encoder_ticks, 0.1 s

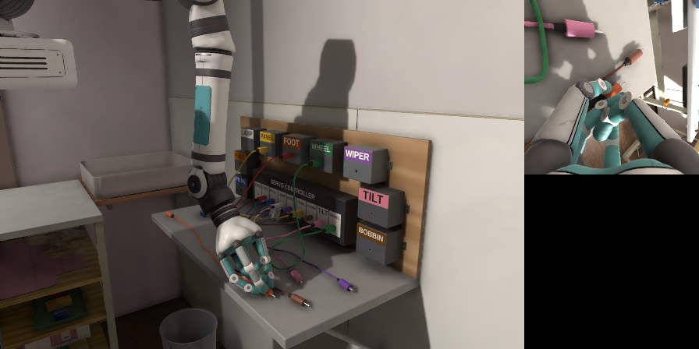R joints 15 81 105 55 -45 89, 440 -254 17, 16 -64 -75, -93 -35 10, 12, tips 0 -14 148, -20 6 98, 9 13 147, -6 11 145, 10 3 129. Torso joints 970. Base. Camera 85 -833 415, 51 83 -24, 85 -53 -2
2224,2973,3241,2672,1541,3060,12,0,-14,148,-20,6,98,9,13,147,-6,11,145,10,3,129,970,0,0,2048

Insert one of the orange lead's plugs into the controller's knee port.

2224,2967,3246,2674,1541,3058,0,0,-7,144,-20,6,99,10,13,147,-3,3,141,9,3,129,970,0,0,2048
